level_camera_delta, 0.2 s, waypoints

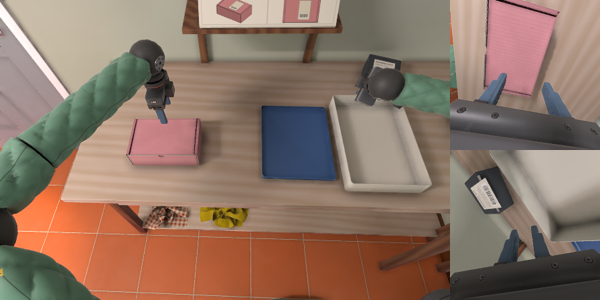R 447 730 679, 14 75 65, -41 64 -65, 24. L -213 688 565, 0 100 0, 2 0 100, 66. Base. Camera 856, -3 86 52, 100 3 0

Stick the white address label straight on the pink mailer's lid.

R550501518498498490500 L500500500 B500500500
